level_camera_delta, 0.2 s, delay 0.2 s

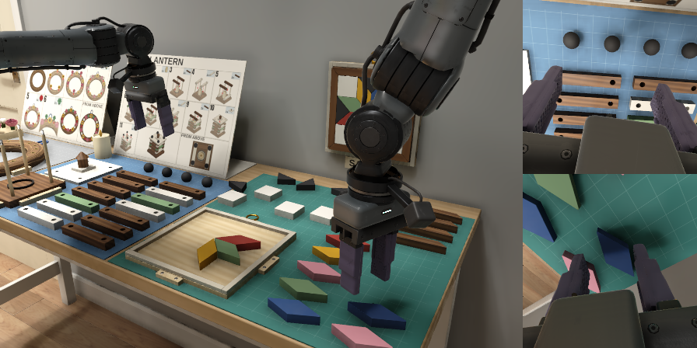R 143 353 538, 0 100 0, 84 0 55, 48. L -264 280 1076, 10 99 13, 79 0 -62, 94. Base. Camera 1219, 0 35 94, 100 1 0

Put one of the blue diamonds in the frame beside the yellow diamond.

R510502494500495500501 L500500500
